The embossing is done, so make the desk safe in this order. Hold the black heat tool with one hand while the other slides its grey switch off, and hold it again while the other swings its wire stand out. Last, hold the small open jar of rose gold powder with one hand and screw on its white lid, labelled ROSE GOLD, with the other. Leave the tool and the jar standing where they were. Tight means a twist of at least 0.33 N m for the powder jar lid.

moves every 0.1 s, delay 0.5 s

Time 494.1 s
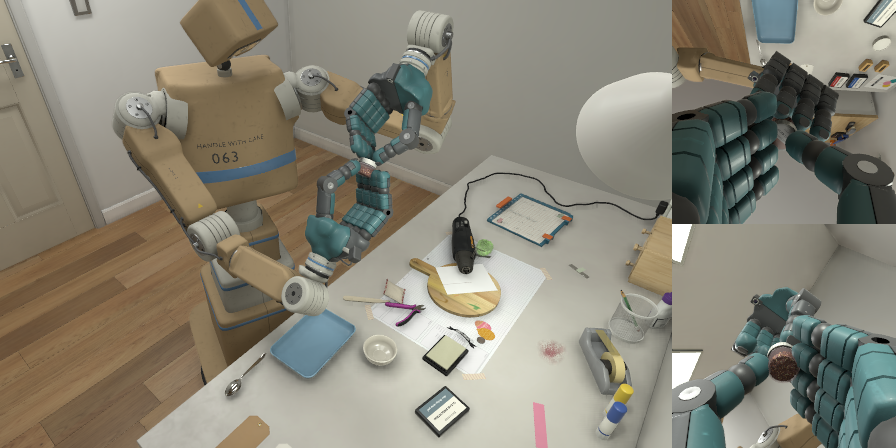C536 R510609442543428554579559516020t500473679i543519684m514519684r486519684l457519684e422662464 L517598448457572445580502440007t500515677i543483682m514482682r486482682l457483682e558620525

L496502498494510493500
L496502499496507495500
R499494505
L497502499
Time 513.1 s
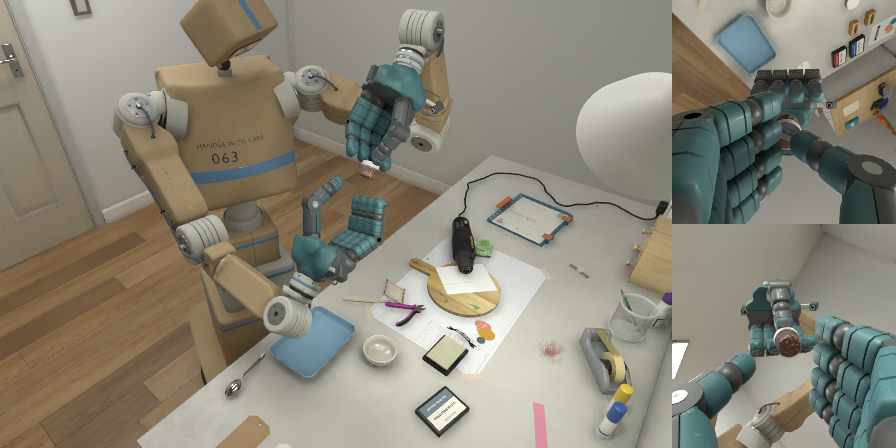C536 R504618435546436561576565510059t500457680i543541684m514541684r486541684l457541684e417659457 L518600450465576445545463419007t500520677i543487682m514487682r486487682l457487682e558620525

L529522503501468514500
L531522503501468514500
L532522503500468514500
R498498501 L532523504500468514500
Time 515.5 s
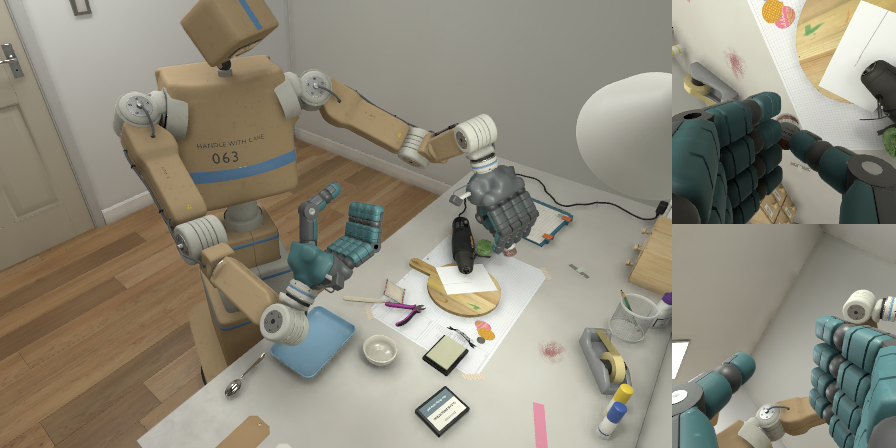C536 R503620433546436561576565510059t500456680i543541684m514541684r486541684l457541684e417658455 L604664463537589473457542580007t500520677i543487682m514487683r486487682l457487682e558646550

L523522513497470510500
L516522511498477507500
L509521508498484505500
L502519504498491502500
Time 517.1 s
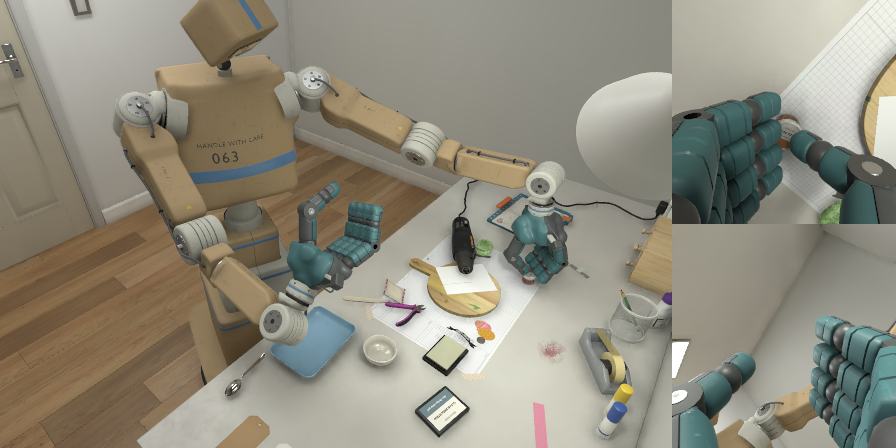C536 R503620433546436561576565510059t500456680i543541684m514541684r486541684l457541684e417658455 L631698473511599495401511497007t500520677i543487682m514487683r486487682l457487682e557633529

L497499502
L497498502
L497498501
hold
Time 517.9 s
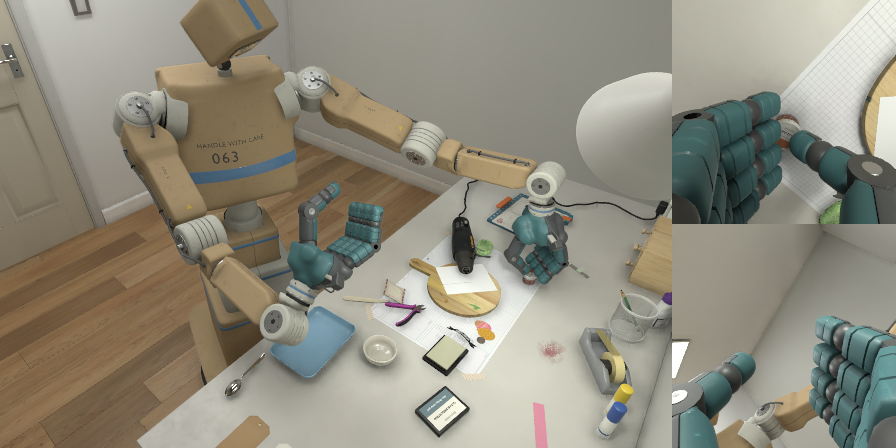C536 R503620433546436561576565510059t500456680i543541684m514541684r486541684l457541684e417658455 L631698473511599495401511497007t500519677i543486683m514486683r486486683l457486683e557632528

Lt500504502i500492500m500492500r500492500l500492500
Lt500508503i500490501m500490501r500490501l500490501
Lt500511504i500491501m500490501r500490501l500491501
Lt500510504m500495501r500495501
Lt500508502
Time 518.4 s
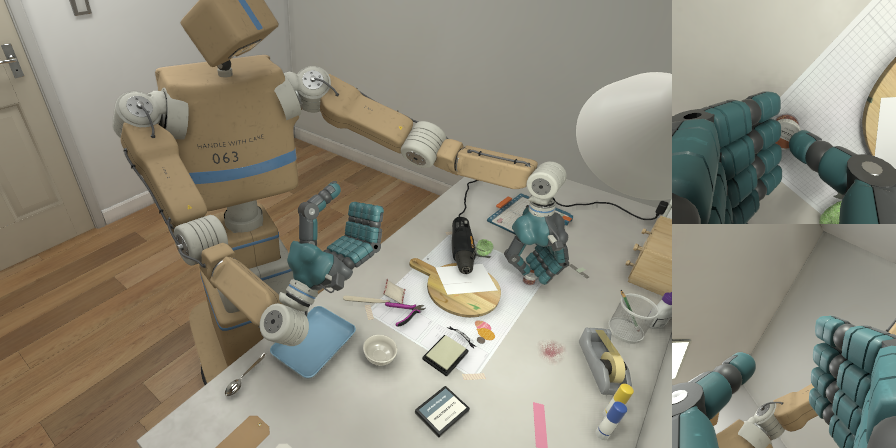C536 R503620433546436561576565510059t500456680i543541684m514541684r486541684l457541684e417658455 L631698473511599495401511497007t500519677i543486683m514486683r486486683l457486683e557632528

Lt500506502
Lt500502500
L495496502t500499499
Lt500497499
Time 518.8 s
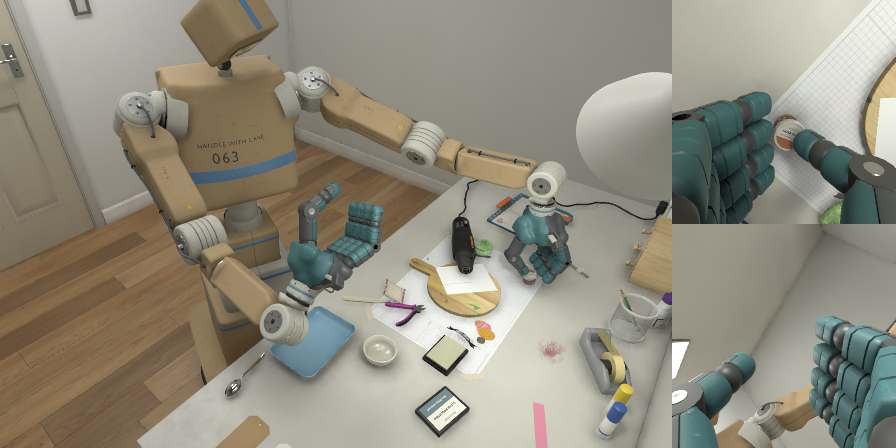C536 R503620433546436561576565510059t500456680i543541684m514541684r486541684l457541684e417658455 L631698473511599495401511497023t500525680i543477683m514477683r486477683l457477683e557632528

L496495503
hold
L496495502
L496493502
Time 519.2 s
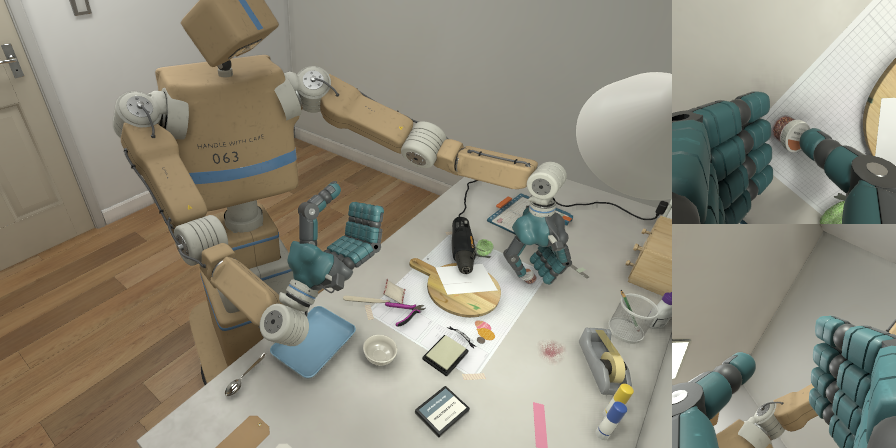C536 R503620433546436561576565510059t500456680i543541684m514541684r486541684l457541684e417658455 L631698473511599495401511497029t500530681i543476684m514476684r486476684l457476684e557632528

L496489502
L496486503
L496486503
L496490503
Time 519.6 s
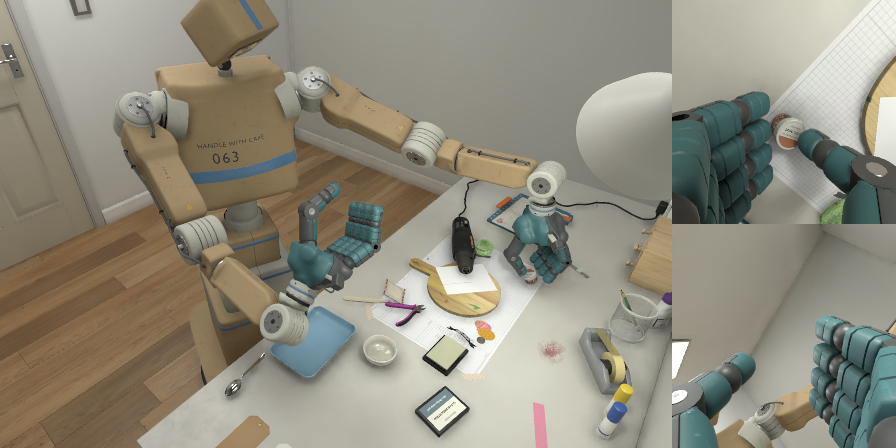C536 R503620433546436561576565510059t500456680i543541684m514541684r486541684l457541684e416658455 L631697473512599495401511497027t500528681i543476684m514476684r486476684l457476684e557632528

hold
hold
hold
hold
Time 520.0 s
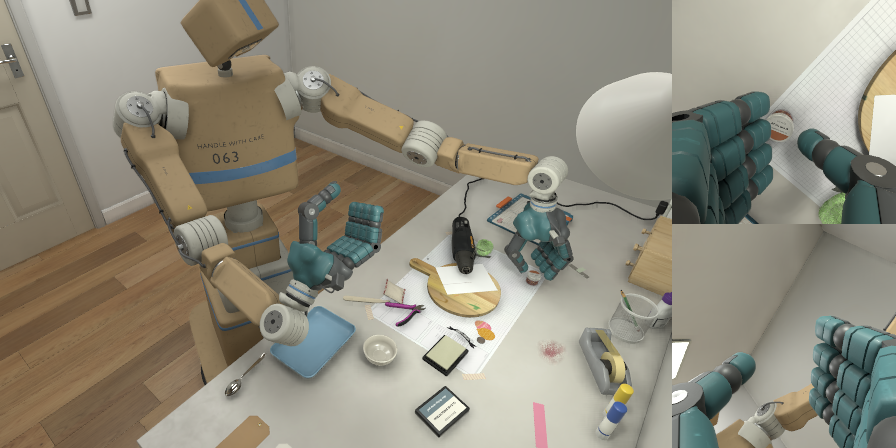C536 R503620433546436561576565510059t500456680i543541684m514541684r486541684l457541684e416658455 L631694473512599494401512497027t500528681i543476684m514476684r486476684l457476684e557632529

hold
hold
L495497503
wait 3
L497493502t500502500i500497500m500497500r500497500l500497500
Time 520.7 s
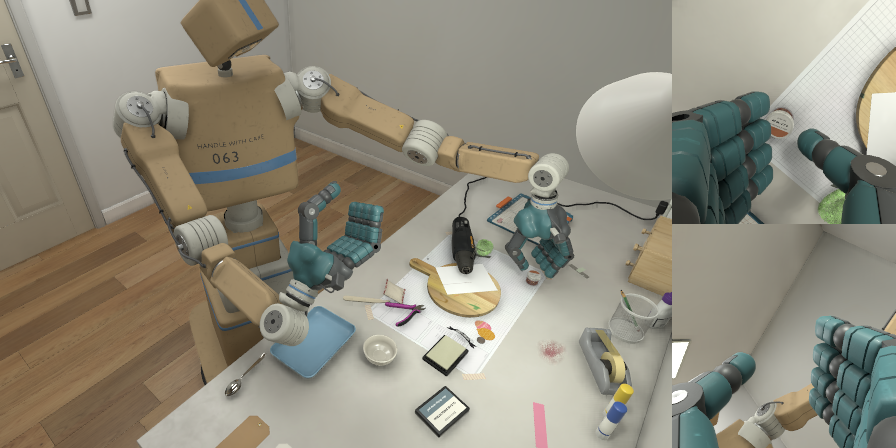C536 R503620433546436561576565510059t500456680i543541684m514541684r486541684l457541684e417658455 L631692473512599495401511497026t500528681i543476684m514476684r486476684l457476684e557631529

L496488502t500508500i500491500m500491500r500491500l500491500
L495480502t500513500i500487500m500487500r500487500l500487500
L494474503t500517500i500484500m500484500r500484500l500484500
L494467504499500499500
L494462505499500498500
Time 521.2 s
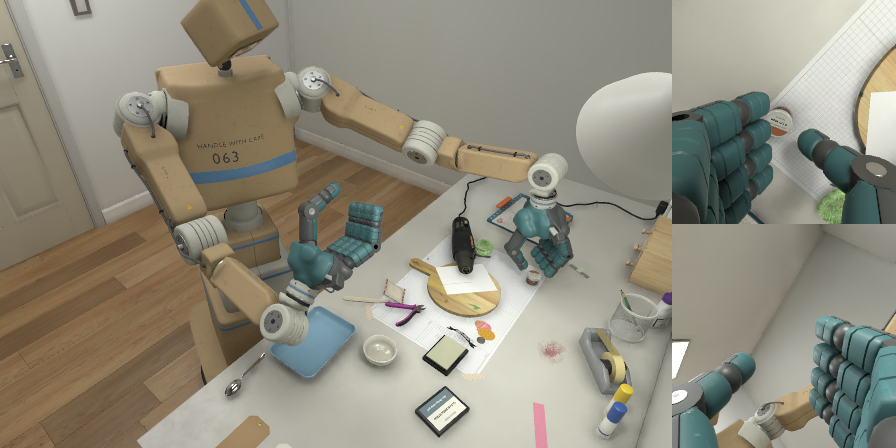C536 R503620433546436561576565510059t500456680i543541684m514541684r486541684l457541684e416658455 L631692473512599495401511497026t500528681i543476684m514476684r486476684l457476684e558632530

L493459505498500496500
L492459505497500495500
L491462506496500495500
L492468505496500495500
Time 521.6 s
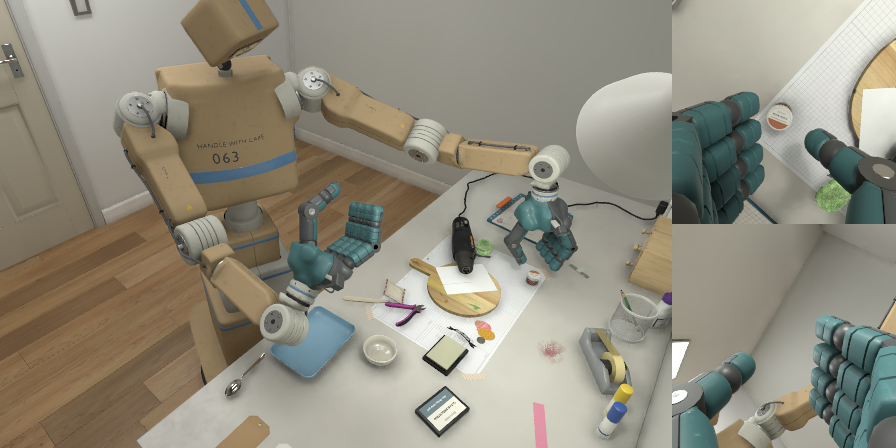C536 R503620433546436561576565510059t500456680i543541684m514541684r486541684l457541684e416658455 L630686473512599494401512497049t500538681i543463684m514463684r486463684l457463684e559631531

L494477504
L495485502499500499500
L497492501499500499500
L498496501
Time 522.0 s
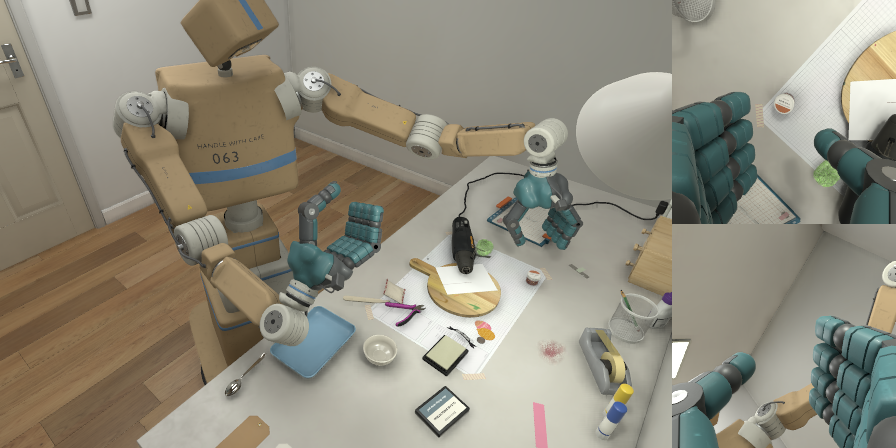C536 R503620433546436561576565510059t500456680i543541684m514541684r486541684l457541684e417658455 L628669474518598491402518497063t500546681i543457684m514457684r486457684l457457684e561630538

hold
hold
hold
hold
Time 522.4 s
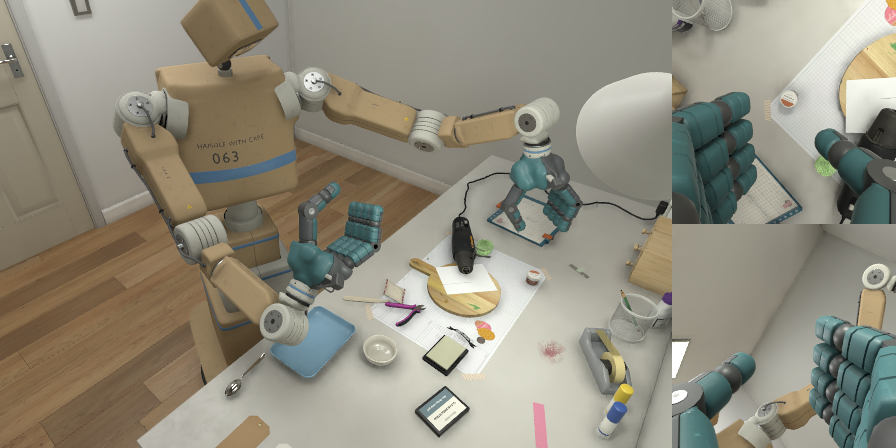C536 R503620433546436561576565510059t500456680i543541684m514541684r486541684l457541684e417658455 L626659476523597488403523496063t500546681i543457684m514457684r486457684l457457684e563630544

L499498501
hold
hold
hold
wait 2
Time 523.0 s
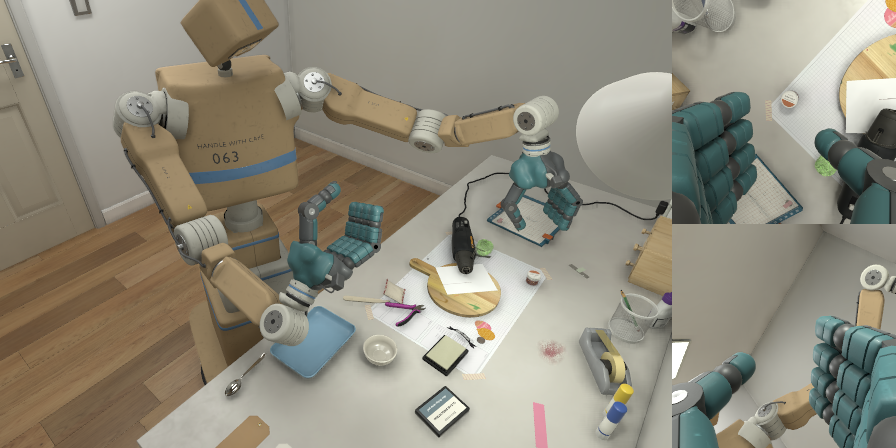C536 R503620433546436561576565510059t500456680i543541684m514541684r486541684l457541684e417658455 L626659476524596487403523496063t500546681i543457684m514457684r486457684l457457684e563630544

hold
hold
hold
hold
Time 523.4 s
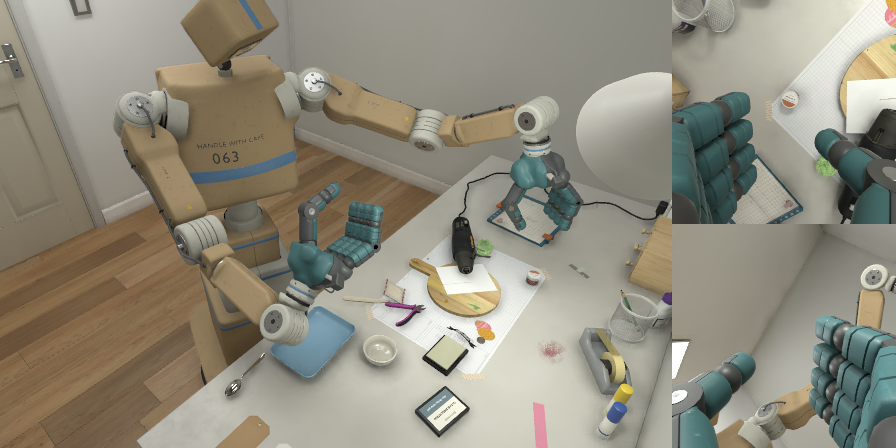C536 R503620433546436561576565510059t500456680i543541684m514541684r486541684l457541684e417658455 L626659476523596487403523496063t500546681i543457684m514457684r486457684l457457684e563629544

hold
hold
hold
hold
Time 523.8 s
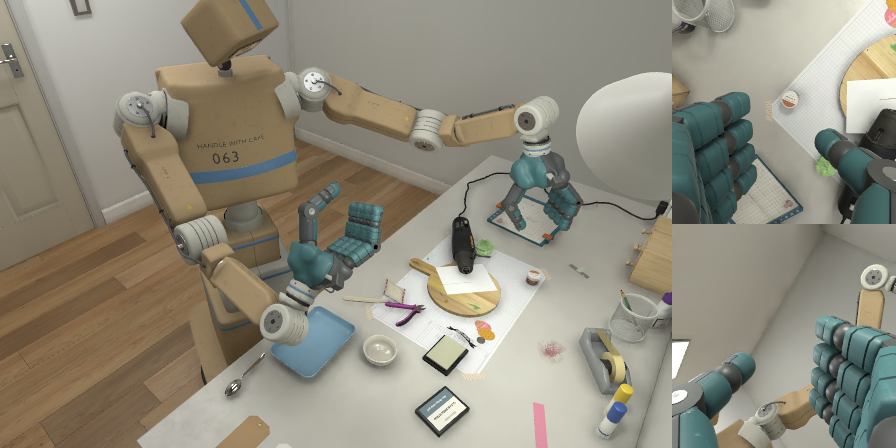C536 R503620433546436561576565510059t500456680i543541684m514541684r486541684l457541684e417658455 L626659476523596487403523496063t500546681i543457684m514457684r486457684l457457684e563629544

done
